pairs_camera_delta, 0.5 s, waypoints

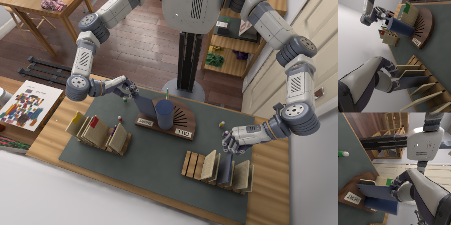R -153 -74 718, 69 50 52, 36 -86 35, 0, tips 15 40 125, 24 54 126, 6 55 126, -10 43 56, -22 42 50. L 230 136 587, -17 81 57, 94 30 -14, 15, tips 15 -32 124, 24 -62 126, 6 -62 125, -10 -40 66, -21 -40 60. Base. Camera 1678, -1 -45 -89

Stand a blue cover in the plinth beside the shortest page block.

R: position x=+16 y=+6 z=-5 rotation rx=+2.3 ry=-5.4 rz=+2.8 thumb thumb_x=+2 thumb_y=+19 thumb_z=-7 index index_x=-2 index_y=-10 index_z=-4 middle middle_x=-1 middle_y=-8 middle_z=-4 ring ring_x=+0 ring_y=-1 ring_z=+0 little little_x=+1 little_y=-1 little_z=+1 | L: position x=+0 y=+0 z=+0 grip=+1 thumb thumb_x=+0 thumb_y=-1 thumb_z=+0 index index_x=+0 index_y=+0 index_z=+0 middle middle_x=+0 middle_y=-1 middle_z=+0 ring ring_x=+0 ring_y=+0 ring_z=+0 little little_x=+0 little_y=+0 little_z=+0 | base forward=+0 left=+0 turn_left=+0.0
